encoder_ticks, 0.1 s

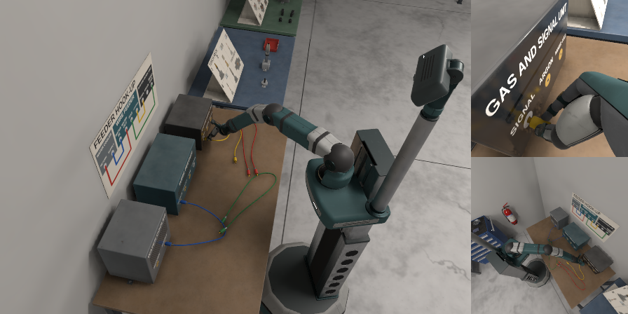R joints 56 85 56 0 70, 503 -597 913, 66 3 -75, -29 -91 -30, 0, tips 16 38 124, 16 59 125, 6 44 68. Torso joints 872. Base. Camera 632 884 2438, -13 -65 -75, -99 15 4
2687,3019,2680,2048,2844,0,16,38,124,16,59,125,6,44,68,872,0,0,2048

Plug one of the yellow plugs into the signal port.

2680,3028,2667,2034,2822,1,19,68,109,22,26,107,6,44,65,872,0,0,2048
